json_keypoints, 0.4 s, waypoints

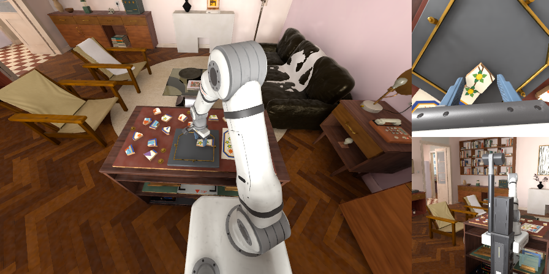R 487 211 878, 0 0 -100, 71 70 0, 62. Base. Head 3 52. Camera -1 154 1530, 62 3 -78, 5 -100 0
{"arm": {"points": [487.1, 211.0, 998.0, 457.7, 181.8, 878.1, 516.2, 239.9, 877.9]}, "base": [0.0, 0.0, 0.000], "head": [0.052, 0.900]}

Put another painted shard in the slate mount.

{"arm": {"points": [501.6, 217.8, 1026.3, 467.7, 194.3, 906.3, 535.5, 241.2, 906.3]}, "base": [-0.1, 0.0, 0.000]}
